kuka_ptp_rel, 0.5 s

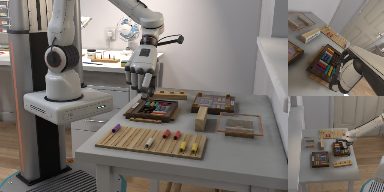R joints -24 1 123 -63 71 89, 516 65 35, 0 0 -100, 49 -87 0, 25, tips 24 35 155, 24 98 157, 9 64 90, -14 60 80, -31 60 73. Torso joints 313. Base. Camera 1339 -788 377, -68 68 -27, 71 71 1

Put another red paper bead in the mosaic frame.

PTP_REL {A1 11.78, A2 8.65, A3 -13.01, A4 1.57, A5 -4.56, A6 -10.53}
GRIP(26.5)
SET_index({index_x 0.2, index_y -0.7, index_z -1.0})
SET_middle({middle_x 0.0, middle_y -1.3, middle_z 12.0})
SET_ring({ring_x 0.2, ring_y -1.9, ring_z 11.7})
SET_little({little_x 0.5, little_y -2.1, little_z 6.7})
